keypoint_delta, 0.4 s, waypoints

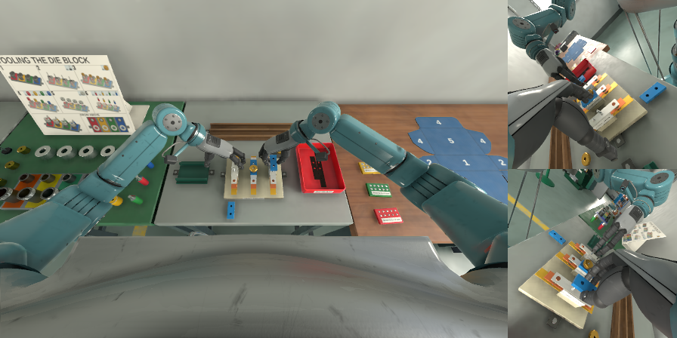R 68 504 299, 0 100 -1, -100 0 5, 20, tips 15 29 125, 24 64 126, 7 65 125. L -100 499 283, 0 100 0, -100 0 0, 96, tips 15 12 123, 24 -106 124, 6 -106 125. Base. Head 0 62. Camera 609, 0 88 47, 100 0 0

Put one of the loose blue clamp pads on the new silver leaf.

R501513500485499501514499499t501507498i500497500m500496499 L502500482527500499475500500t500481501i500519501m500515500 B500500500
